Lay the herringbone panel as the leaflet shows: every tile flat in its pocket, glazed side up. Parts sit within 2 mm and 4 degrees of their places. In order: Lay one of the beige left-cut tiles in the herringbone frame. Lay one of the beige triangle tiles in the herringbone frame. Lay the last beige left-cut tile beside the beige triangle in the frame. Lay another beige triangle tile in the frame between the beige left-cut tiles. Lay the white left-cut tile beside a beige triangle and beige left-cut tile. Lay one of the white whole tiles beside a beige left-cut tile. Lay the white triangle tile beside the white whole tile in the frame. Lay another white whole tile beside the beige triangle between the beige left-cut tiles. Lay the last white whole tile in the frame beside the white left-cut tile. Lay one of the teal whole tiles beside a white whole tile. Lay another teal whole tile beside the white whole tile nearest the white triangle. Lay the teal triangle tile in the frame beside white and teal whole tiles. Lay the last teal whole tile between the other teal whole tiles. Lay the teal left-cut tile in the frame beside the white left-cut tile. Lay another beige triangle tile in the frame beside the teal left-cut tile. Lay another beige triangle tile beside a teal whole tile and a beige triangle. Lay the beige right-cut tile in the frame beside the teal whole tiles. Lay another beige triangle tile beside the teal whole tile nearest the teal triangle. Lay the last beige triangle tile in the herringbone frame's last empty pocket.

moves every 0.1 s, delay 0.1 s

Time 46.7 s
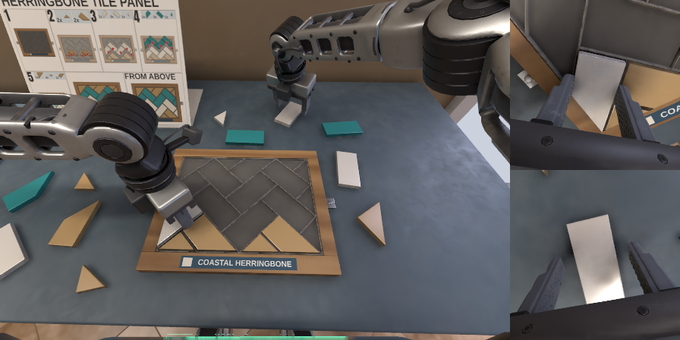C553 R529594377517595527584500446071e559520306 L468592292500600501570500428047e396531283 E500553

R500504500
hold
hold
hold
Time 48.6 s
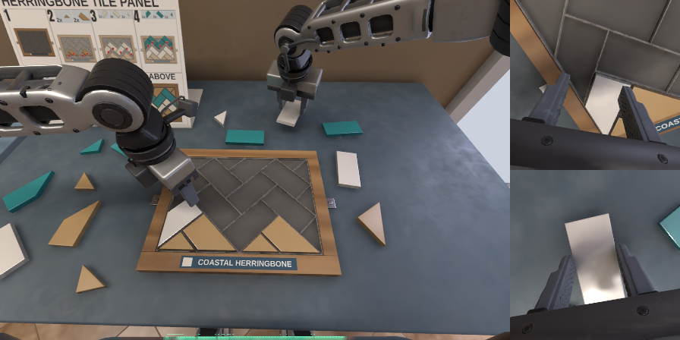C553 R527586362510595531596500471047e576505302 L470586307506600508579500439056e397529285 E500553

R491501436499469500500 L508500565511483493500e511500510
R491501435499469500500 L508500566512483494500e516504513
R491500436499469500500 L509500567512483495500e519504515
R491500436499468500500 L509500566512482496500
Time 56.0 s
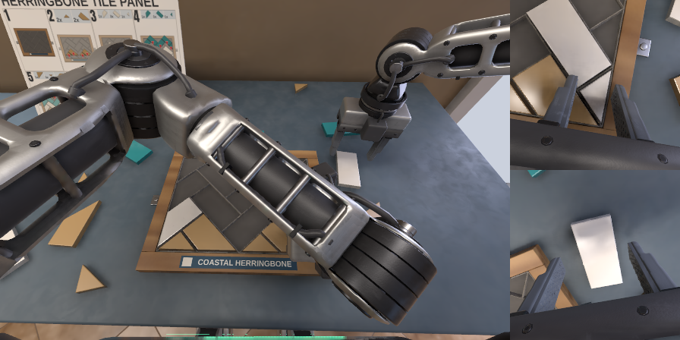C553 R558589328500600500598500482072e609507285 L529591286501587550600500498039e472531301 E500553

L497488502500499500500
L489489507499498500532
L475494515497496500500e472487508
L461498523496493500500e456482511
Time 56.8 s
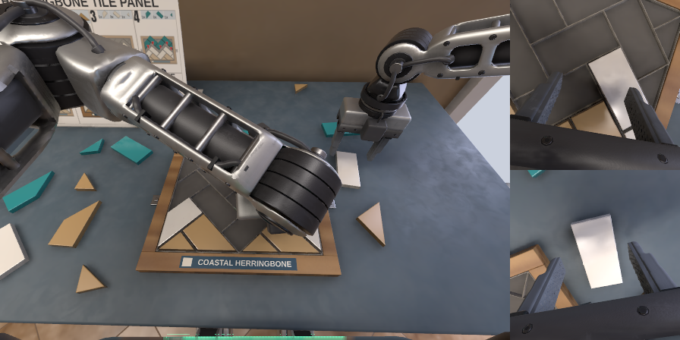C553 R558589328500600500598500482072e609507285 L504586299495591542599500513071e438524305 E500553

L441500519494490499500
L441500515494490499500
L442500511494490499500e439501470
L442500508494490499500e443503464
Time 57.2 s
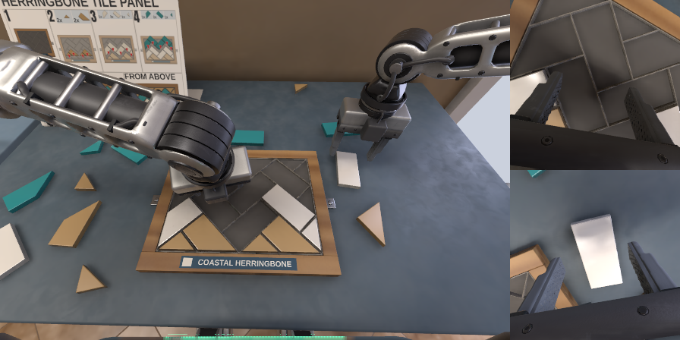C553 R558589328500600500598500482072e609507285 L479586306492594533596499527071e410523294 E500553

L441500505494490499500e446503458
L441500501494490498500
L442500498495489498500
L442500494495489498500
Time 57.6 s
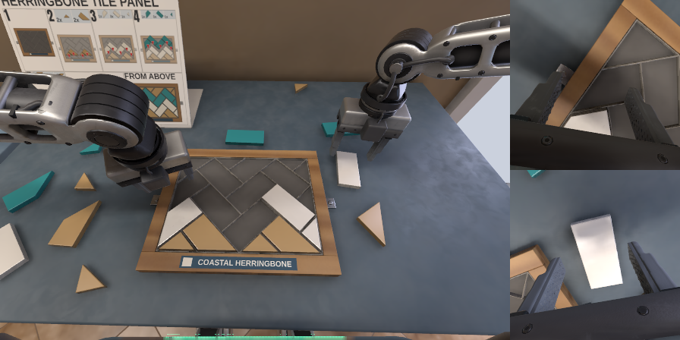C553 R558589328500600500598500482072e609507285 L458586307491597524592499539071e393524280 E500553

L442500491494490498500
L441500487494490498500
L442500484495490497500
L442500480495490497500
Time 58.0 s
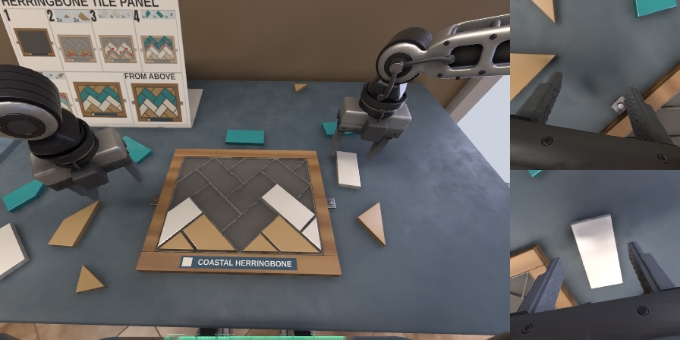C553 R558589328500600500598500482072e609507285 L433586304491599515585500553071e378524255 E500553

L442500477495490497500
L442500473495490497500
L442501470495490497500e503504442
L445503469495490497500e506506448
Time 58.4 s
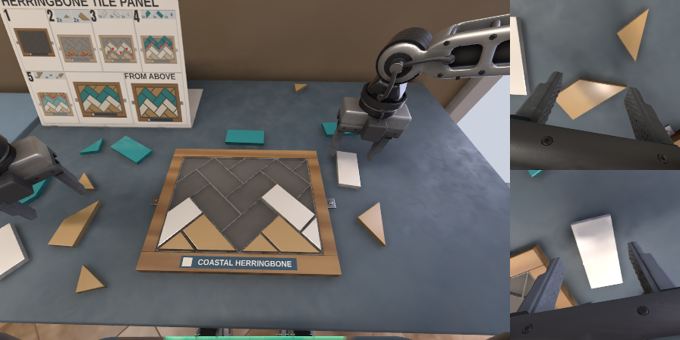C553 R558589328500600500598500482072e609507285 L408586294495600507576499564071e374525228 E500553

L452506470496491497500
L464507476497494498500
L479506485498496499500
L490504493
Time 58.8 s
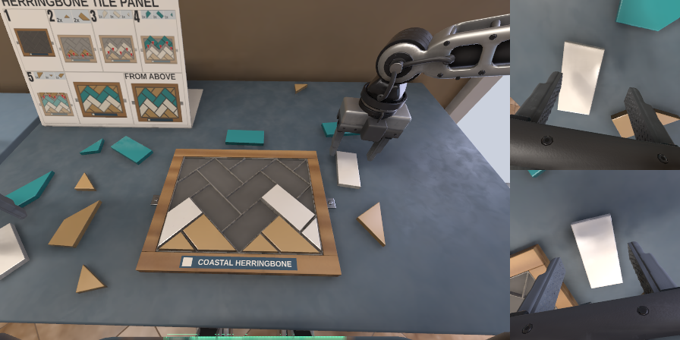C553 R558589329500600500598500482072e609507285 L387588281500600500567500574071e378527209 E500553

hold
hold
hold
hold
hold
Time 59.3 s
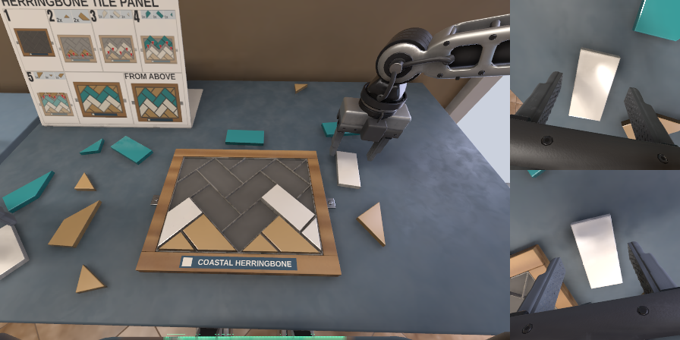C553 R558589328500600500598500482072e609507285 L386589279500600500567500575071e378527208 E500553

L500499501
hold
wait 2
L504504497
L507509494
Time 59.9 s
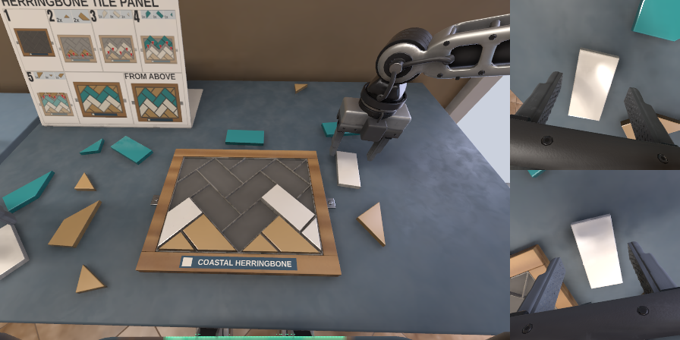C553 R558589328500600500598500482072e609507285 L386589280500600500567500575071e378527208 E500553

L507512492
L506512493
L504511495
L503509497
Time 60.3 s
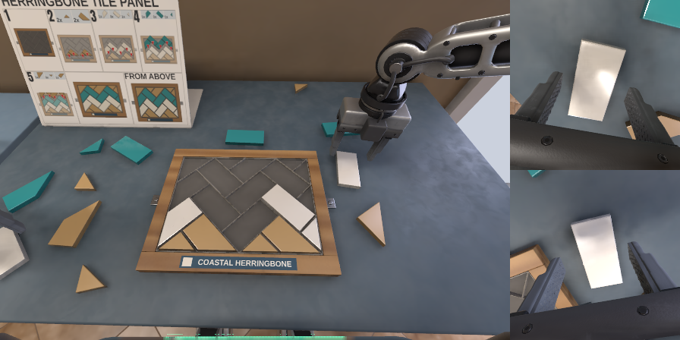C553 R558589328500600500598500482072e609507285 L388593277500600500567500575071e378526207 E500553

L501506499
L500504500501500500460
L500502500500500500460
L500501500500500499460
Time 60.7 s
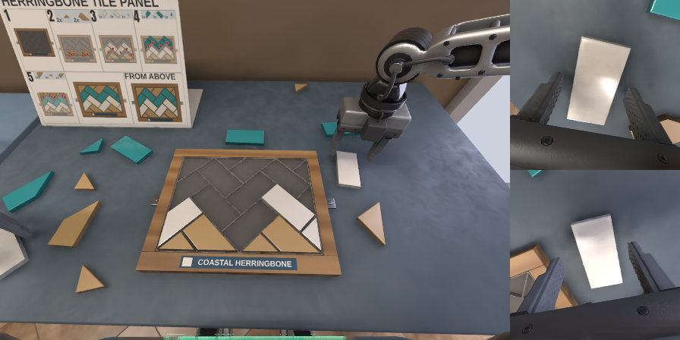C553 R558589328500600500598500482072e609507285 L389596276500600501567500575047e378526206 E500553

L500500500500500499490
L500500500500500500490
L500497500500500500490
L501492500
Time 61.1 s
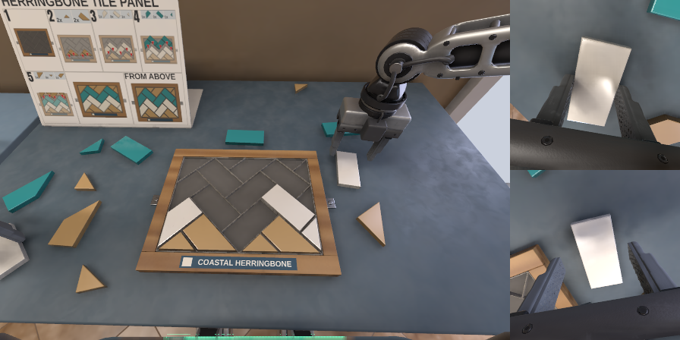C553 R558589328500600500598500482072e609507285 L389596276500600501567500575047e378526206 E500553

L504484502500502500500e500503498
L510478504500505500500e499503502
L526479509500511500500e496501513
L543484515500518500500e492499528
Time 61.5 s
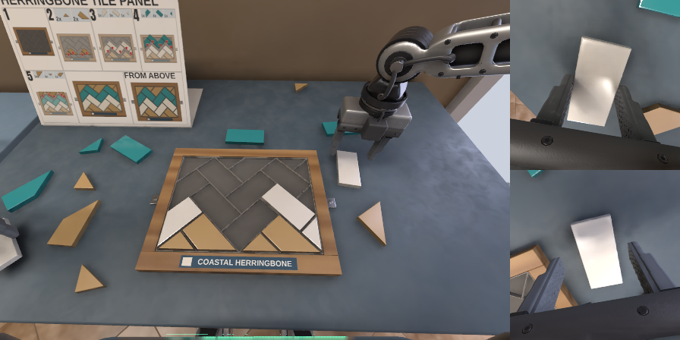C553 R558588328500600500598500482072e609506285 L392588277500600501570499571047e378526208 E500553

L557491518500524500500e490497544
L564497518500527500500e491496556
L567500517500528500500
L567500515500529499500
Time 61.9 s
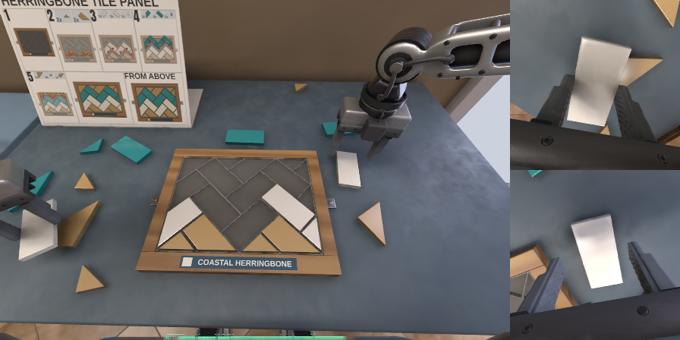C553 R558589329500600500598500482072e609507285 L417586285500600500591500542047e374525231 E500553

L568500512500529499500
Re500500500 L569500510500528499500e521494580
L569500508500528499500
L568499506500529500500
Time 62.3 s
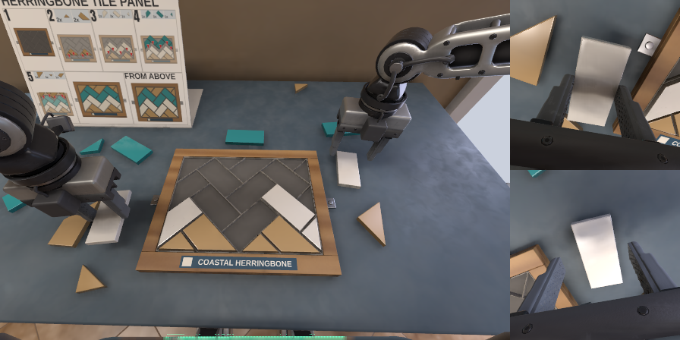C553 R558589328500600500598500482072e609507285 L442586290500600500600500506047e378524256 E500553

L569500503500529499500
L570500501500528499500
L570500499500528499500e566498555
L569500497500528499500e569497545
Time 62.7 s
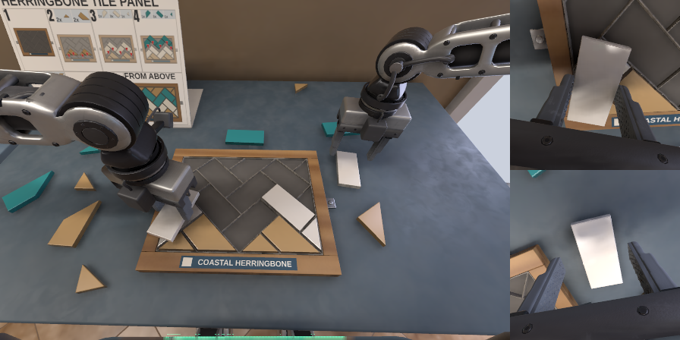C553 R558589328500600500598500482072e609506285 L474586291500600500592500460047e406523292 E500553

L562503495500525499500
L553505495500521499500
L535506497500514499500
L519504498500508499500
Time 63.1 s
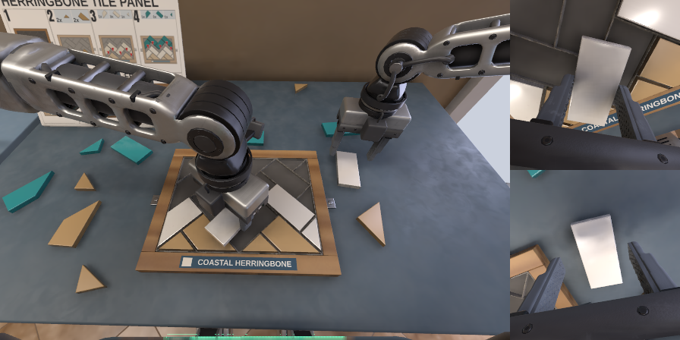C553 R558589328500600500598500482072e609507285 L499587289500600500573500431047e429524303 E500553

L507503500
hold
hold
hold
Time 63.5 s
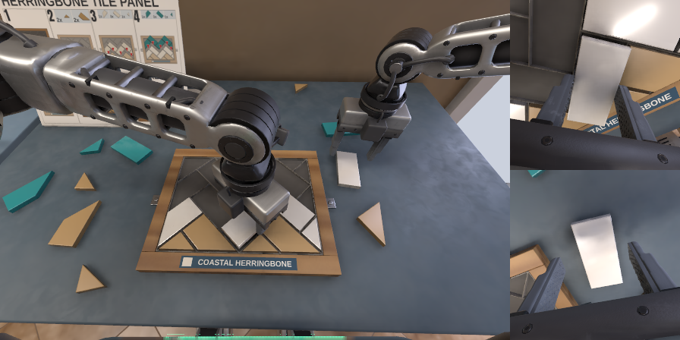C553 R558589328500600500598500482072e609507285 L502588289501600500570499428047e431525303 E500553

R500504496 L499502500
R500509493e503506499 L499505500
R500512491e505512499 L500507500
R500512492e506512498 L500506501
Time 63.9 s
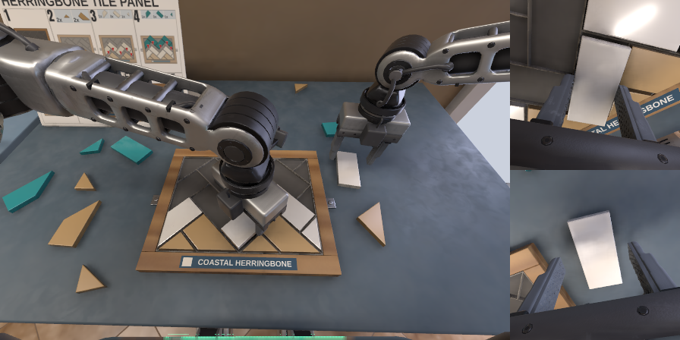C553 R558592326500600500598500482072e610509285 L502590289501600500570499428047e431526303 E500553

R500511495 L500504501
R500509498 L499503500
R500506499
R500503500
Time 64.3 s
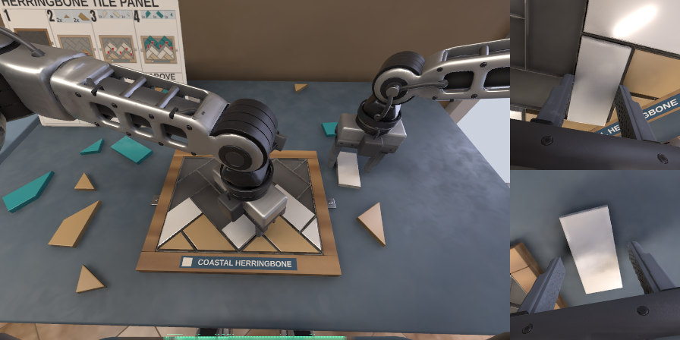C553 R558596325500600500598500482072e611512285 L501592289501600500570499428047e431527303 E500553

hold
R500501500
hold
hold
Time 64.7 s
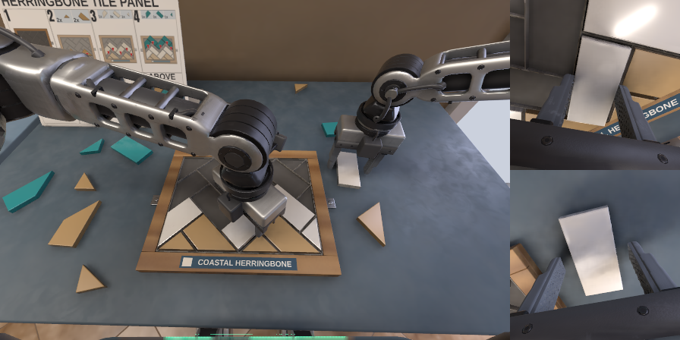C553 R558596325500600500598500482072e611512285 L501592289501600500570499428047e431527303 E500553

R500500500500500500460 L500500500500500500510
R500500500500500500460 L500500500500500500509
R500500500500500500460
R500500500500500500490
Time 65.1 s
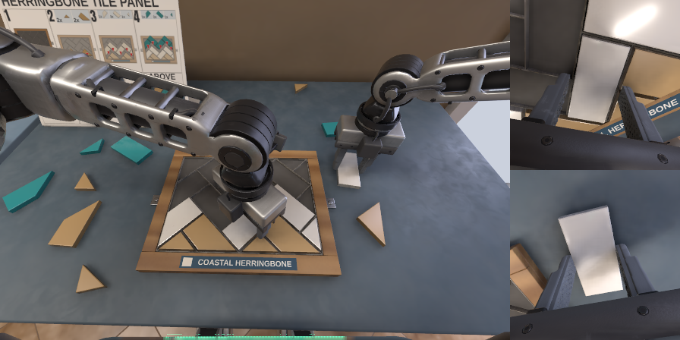C553 R558596325500600500598500482047e611512285 L501592289501600500570499428056e431527303 E500553

R500500500500500500490
R500500500500500500490 L500497500
R500499500 L500493501
R500496500 L498488502500498500500
R500492500 L493485505500495500516
R496484499500499500500 L480488513500487500500
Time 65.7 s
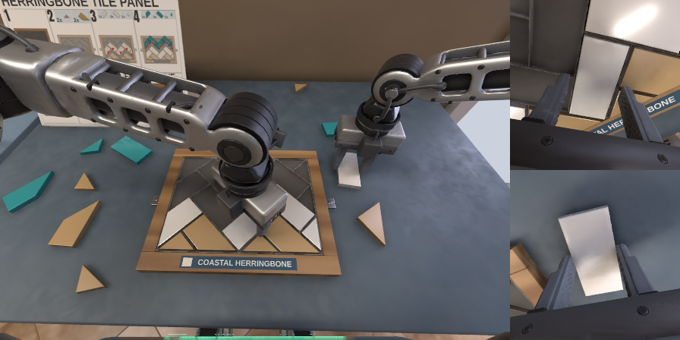C553 R558596325500600500598500482047e611512285 L501589289501600500570499429056e430526303 E500553

R490477497500496500500 L466495522500478501500
R475478492500491500500 L455499530500470501500
R461484486500486499500 L448500535500466500500
R448491482500481499500e469489522 L444500537500464500500e452497472
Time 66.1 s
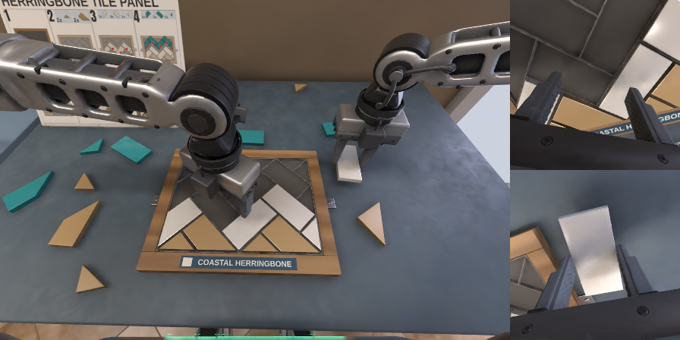C553 R551587322500600500600500491047e607507287 L485586300500600500591500458072e411524295 E500553

R442496480499479500500e461492526 L444500537500463500500e459496470
R440499479499478501500e457495526 L444499537500463501500
R439501479500478501500e454497524 L444500537500464501500
R439501479500478500500 L444500538500464501500
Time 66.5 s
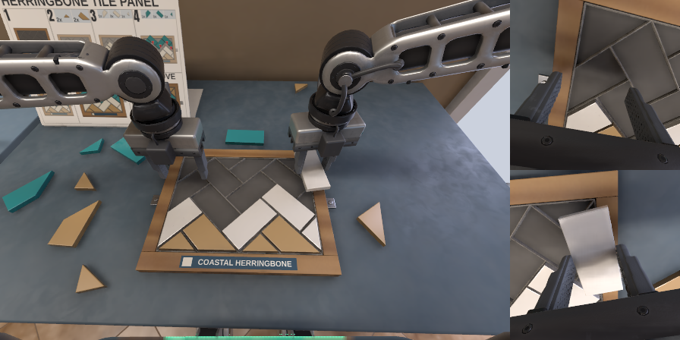C553 R527586313500600500598500522047e589505298 L461586315500600499599500512072e395523283 E500553

R439500479500478500500 L444500538500463501500
R440499479500478501500 L445500537500463501500
R441500480500478501500 L446501536501465501500
R446503482500480501500 L451504533501468501500
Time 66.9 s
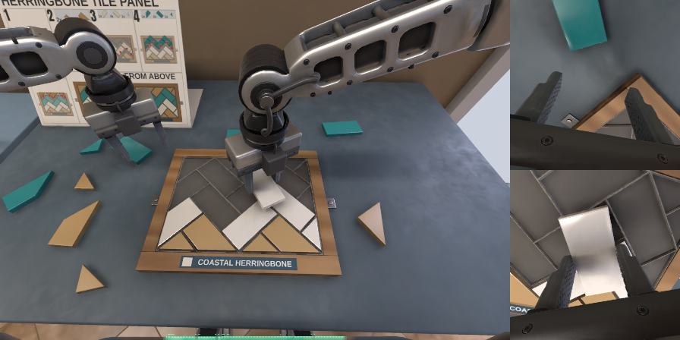C553 R501586304501600500585499552047e565506304 L438586331500600499579501561072e390524277 E500553

R454506484500483500500 L459507528500473500500
R470506490500489500500 L473507519500482500500e501501502
R485505495500495501500 L487505510501491501500e502499502
R495502499500498501500 L496502504501497501500e500499501
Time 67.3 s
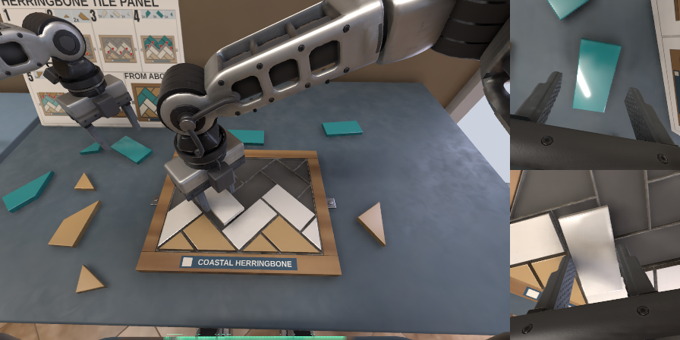C553 R485588299501600500573499569047e552509304 L423588340501600499555501584072e390525277 E500553

hold
hold
hold
hold
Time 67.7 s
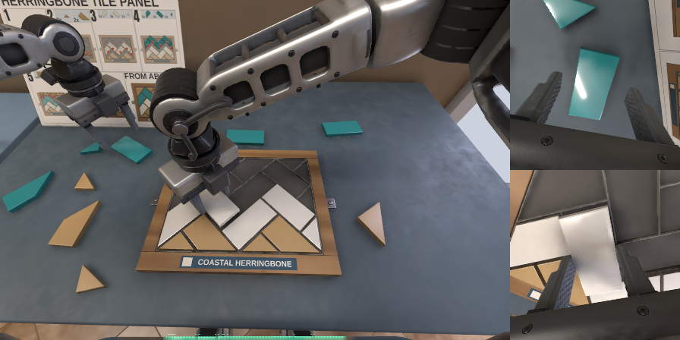C553 R483588298500600500571500570047e551510304 L422589341500600500553501585072e390525277 E500553

hold
R500503500 L504505497
R500506500500501500500 L507509495
R500507500 L508512494500499500500
R500506500 L507512495
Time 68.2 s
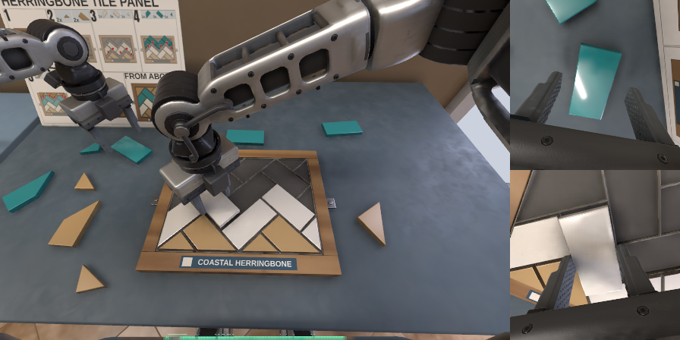C553 R483590298500600500572500570047e551510304 L423591340500600500553500585072e390525277 E500553

R500505500 L504511497
R500503500 L502509498
L501507499
L501504500
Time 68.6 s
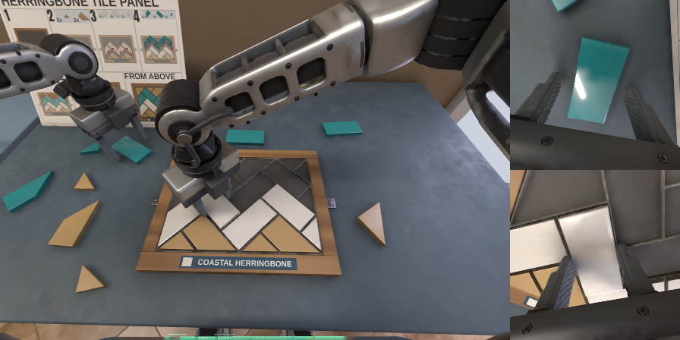C553 R483592298500600500572500569047e551512305 L425595339500600500552500586072e390527277 E500553

hold
hold
hold
R500500500500500500510 L500500500501500500460
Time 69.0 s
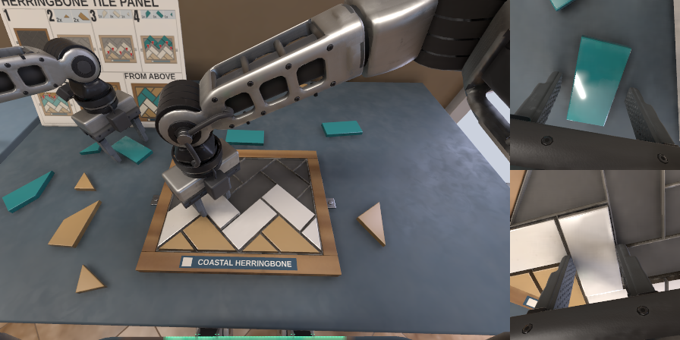C553 R483592298500600500572500569047e551512305 L425596339500600500552500585072e391528277 E500553

R500500500500500500509 L500500500501500500460
L500500500500500500460
L500500500500500500490
R500499500 L500500500500500500490
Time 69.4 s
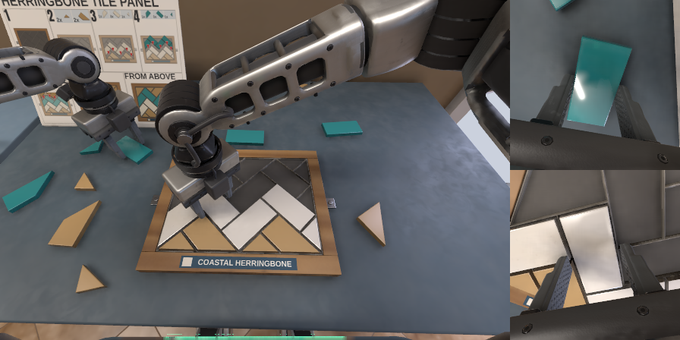C553 R483592298500600500572500569056e551512305 L425596339500600500552500585047e390528277 E500553

R500496500 L500500500500500500490
R501490501 L500498500
R504485503500499500500 L500495500
R513486510500495500516 L502488499
